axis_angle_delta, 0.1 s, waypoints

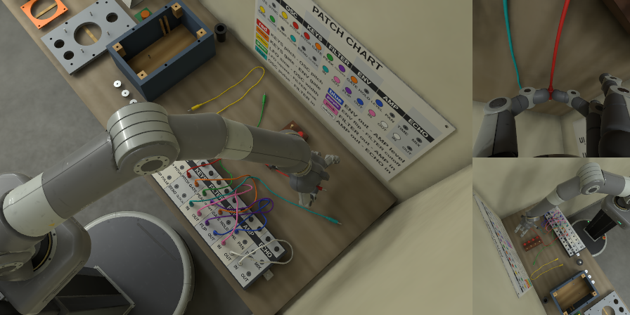R 674 -393 40, 20 -34 -92, 93 36 7, 3, tips 0 -16 158, 30 98 176, 0 11 161, -30 94 176. Base. Camera 311 -425 1184, 23 22 -95, 66 -75 -2

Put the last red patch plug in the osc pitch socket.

position: -1.2 1.7 4.6; rotation: 0.37 -0.57 -0.74 7.2; gripper: 0.0; thumb: 0.0 1.0 -0.6; index: 0.0 0.0 0.0; middle: 0.0 -1.6 -1.0; ring: 0.0 0.1 0.0
base: 0.0 0.0 0.0
